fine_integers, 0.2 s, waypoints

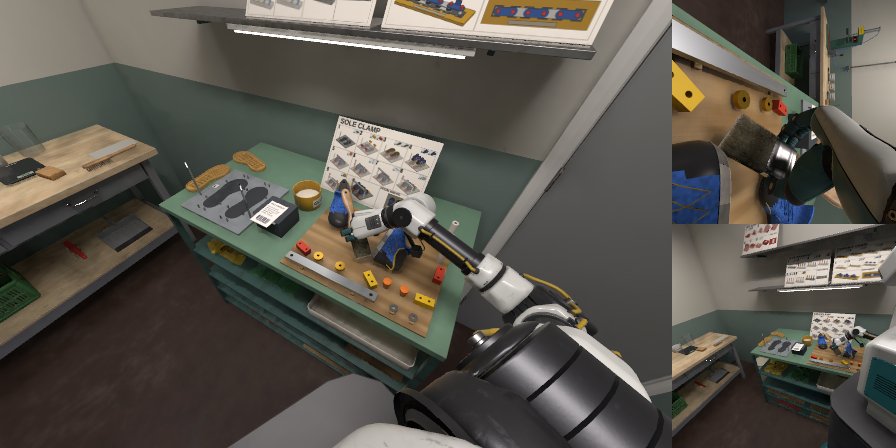R 480 -364 101, 59 -13 -80, 22 98 0, 45, tips 16 16 124, 24 76 125, 7 77 125, -10 43 56, -22 42 51. Base. Head -30 45. Camera 64 -46 670, 61 -35 -71, -50 -87 0
48014,-36415,10066,2724,24814,-860,4501,1568,1636,12447,2366,7610,12527,651,7664,12526,-1002,4319,5611,-2195,4175,5123,0,0,0,-5242,7845

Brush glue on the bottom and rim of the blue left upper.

47515,-36606,11524,2707,24820,-836,3056,1800,4745,11643,2268,5964,12147,556,6157,12123,-1013,4343,5599,-2131,4097,5187,-10,-10,-1,-5223,7844
